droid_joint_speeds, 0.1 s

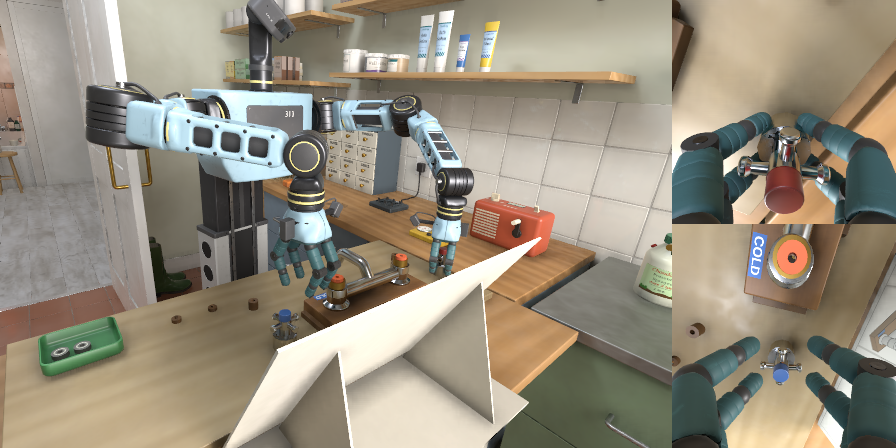R joints 102 54 -106 95 -84 83 -144, 507 -274 131, 0 0 -100, 100 5 0, 39, tips 18 -28 131, 19 27 131, -19 28 131, -19 -28 131. L joints 99 18 -128 65 -65 63 149, 573 147 36, 0 0 -100, -36 93 0, 20, tips 18 19 130, 19 -18 131, -19 -18 130, -19 18 130. Torso joints 771. Base. Camera 914 -685 446, -60 72 -34, 76 65 5

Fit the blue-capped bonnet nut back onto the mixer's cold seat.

[0.13, 0.13, -0.30, -0.07, 0.05, -0.16, -0.24, 0.66, 0.000, 0.000, 0.000, 0.000, 0.000, 0.000, 0.000, 0.000, 0.000, 0.000, 0.000, 0.000, 0.01, 0.00, 0.00, 0.00, 0.00, 0.01, 0.00, 0.95, 0.000, 0.000, 0.000, 0.000, 0.000, 0.000, 0.000, 0.000, 0.000, 0.000, 0.000, 0.000, -0.004, 0.000, 0.000, 0.00]
